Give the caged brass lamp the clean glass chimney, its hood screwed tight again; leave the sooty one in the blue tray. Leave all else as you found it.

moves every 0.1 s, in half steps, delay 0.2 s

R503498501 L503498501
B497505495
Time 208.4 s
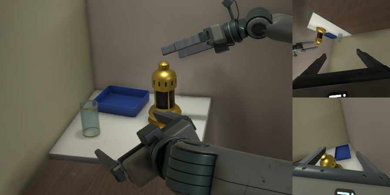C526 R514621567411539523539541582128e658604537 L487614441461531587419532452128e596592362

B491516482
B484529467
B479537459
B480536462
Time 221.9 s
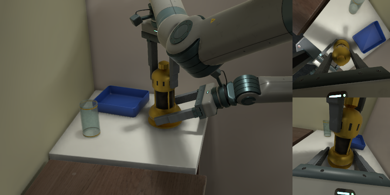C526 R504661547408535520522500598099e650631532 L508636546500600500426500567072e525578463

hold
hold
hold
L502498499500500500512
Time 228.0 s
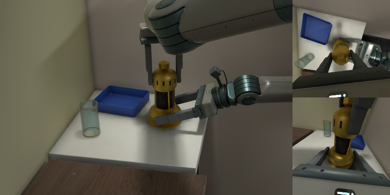C526 R504661547408535520522500598099e650631532 L508635546500600500598500522071e515565461

L499498498498334501500
L499498498500332500500e521528506
L499498496500332500500
L499498496500332500500
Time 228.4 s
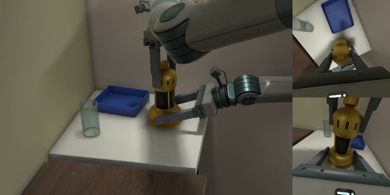C526 R504661547408534520522500598099e650631532 L508635546500600500546500589071e518570462

L499498496500332500500
L499498496500332500500e529532512
L499498496500332500500
L499498496500360500500
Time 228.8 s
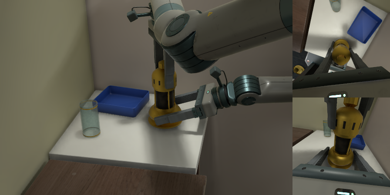C526 R504661547408534520522500598099e650631532 L508635546500600500459500591071e522575462

L499498496500408500500
hold
hold
hold
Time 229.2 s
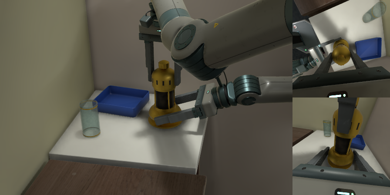C526 R504661547408534520522500598099e650631532 L508635546500600500407500536071e526580464

hold
hold
L501498497
hold
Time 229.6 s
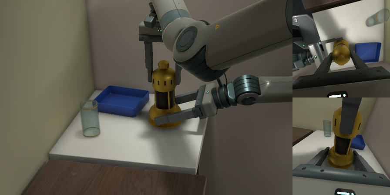C526 R504661547408534520522500598099e650631532 L508635546500600500404500529071e527580464

hold
hold
L501498497500500500500
hold
hold
hold
L501498497500500500513
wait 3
L501498497500510500500
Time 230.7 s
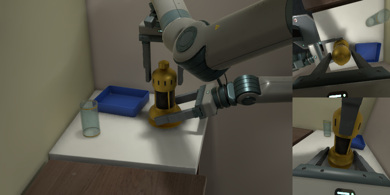C526 R504661547408535520522500598099e650631532 L508635546500600500404500529084e527580464

L501496496500552500500
L499496496500600500500
L499496496500636500500
L501498497499652498500e468462493
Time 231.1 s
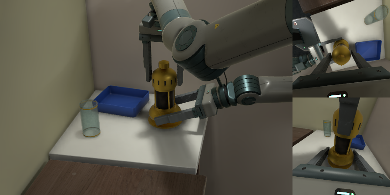C526 R504661547408535520522500598099e650631532 L508635546500600500409500541084e527580464

L501498497499658498500
L501498496499660498500
L501498496500660500500
L501498497500660500500
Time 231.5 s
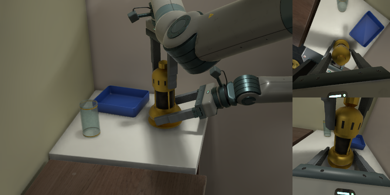C526 R504661547408535520522500598099e650631532 L508635546500600500466500594084e522575463

L501498497500660500500e479462498
L501498497500660500500
L501498497499660498500
L501498496499662498500
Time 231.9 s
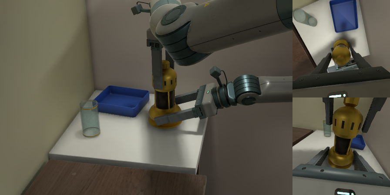C526 R504661547408535520522500598099e651631532 L508635546499600500549500587084e519570462

L501498496500662500500
L501496497500662500500e485468500
L501496497500662500500
L501498497500660500500
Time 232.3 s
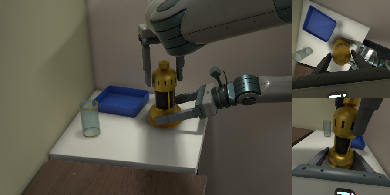C526 R504661547408535520522500598099e651631532 L508635546500600500598500519084e516565462

L501498497500660500500
L501498497500660500500
L501496497500662500500e493474504
L501496497500662500500
